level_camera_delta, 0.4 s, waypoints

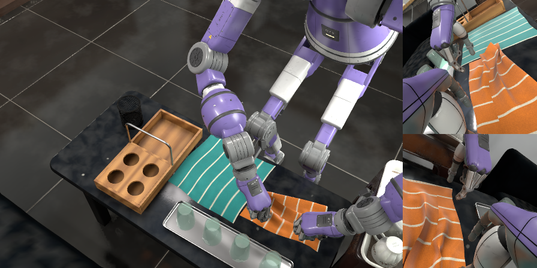R 160 1003 507, 0 100 0, 47 0 -88, 31, tips 15 15 125, 15 78 125, 6 43 74, -10 41 65. L 300 1004 434, 0 100 0, 97 0 -23, 30, tips 15 -16 125, 15 -78 125, 6 -44 74, -10 -40 66. Base. Camera 1485, 0 79 62, 100 0 0

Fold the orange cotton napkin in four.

R500501499500496500499t500500500i500500500m500500499r500500499 L500500500500505500501t501501500i500501500m500500500r500500499 B500500500
